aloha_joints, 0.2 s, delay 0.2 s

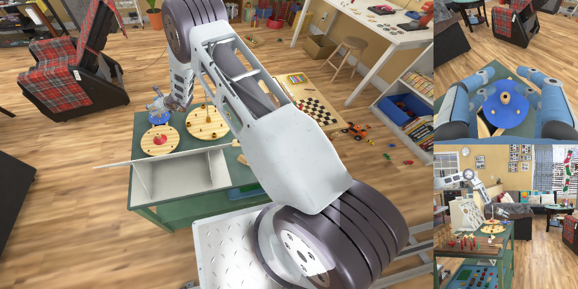R joints -19 67 88 142 37 -73, 949 342 93, 60 60 -53, 71 -71 1, 37, tips 18 -26 147, 18 27 146, -18 26 147, -18 -26 147. Torso joints 504. Base. Camera 230 174 703, 55 -13 -82, -22 -98 0
[-0.327, 1.171, 1.542, 2.478, 0.647, -1.273, 0.29, 0.018, -0.026, 0.147, 0.018, 0.027, 0.146, -0.018, 0.026, 0.147, -0.018, -0.026, 0.147, 0.504, 0.000, 0.000, 0.000]

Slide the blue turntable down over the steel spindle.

[-0.321, 1.224, 1.530, 2.491, 0.683, -1.306, 0.23, 0.018, -0.021, 0.147, 0.018, 0.022, 0.146, -0.018, 0.021, 0.147, -0.018, -0.021, 0.147, 0.504, 0.000, 0.000, 0.000]
